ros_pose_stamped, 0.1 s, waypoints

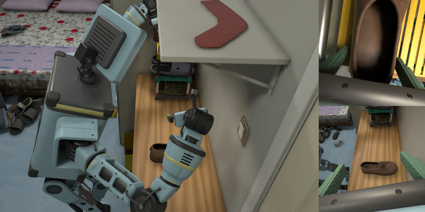R 444 -215 446, 5 81 -58, 99 3 12, 110. L 523 626 375, 39 -8 -92, -20 -98 0, 95. Base. Camera 169 -976 1152, 17 75 -64, 98 -18 5
right_pose: {position: {x: 0.4441, y: -0.2150, z: 0.4459}, orientation: {x: -0.600, y: -0.656, z: -0.355, w: 0.290}}
right_gripper: {position: 0.1100}
left_pose: {position: {x: 0.5235, y: 0.6256, z: 0.3755}, orientation: {x: 0.975, y: -0.096, z: 0.201, w: 0.022}}
left_gripper: {position: 0.0952}
base: {forward: 0.0000, left: 0.0000, turn_left: 0.000}

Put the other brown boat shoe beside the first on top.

right_pose: {position: {x: 0.4437, y: -0.2150, z: 0.4460}, orientation: {x: -0.600, y: -0.656, z: -0.355, w: 0.290}}
left_pose: {position: {x: 0.4418, y: 0.6138, z: 0.3871}, orientation: {x: 0.975, y: -0.097, z: 0.200, w: 0.024}}
left_gripper: {position: 0.0992}
base: {forward: 0.0000, left: -0.0003, turn_left: 0.000}
